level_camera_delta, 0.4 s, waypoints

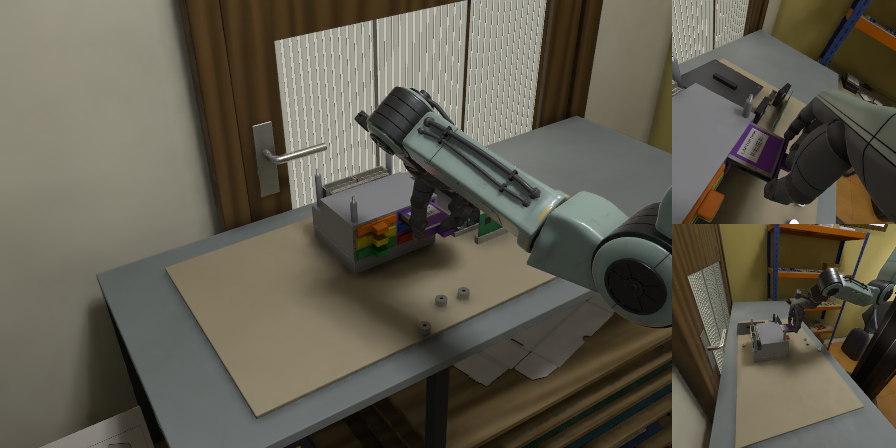R 138 550 872, -10 98 16, 86 1 50, 46, tips 16 12 149, 18 100 150, 6 54 138, -13 50 69. Base. Camera 654, -3 53 85, 100 6 0

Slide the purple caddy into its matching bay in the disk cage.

R495499508501499500485t503518499i503482499m501500500r500500500 B500500500
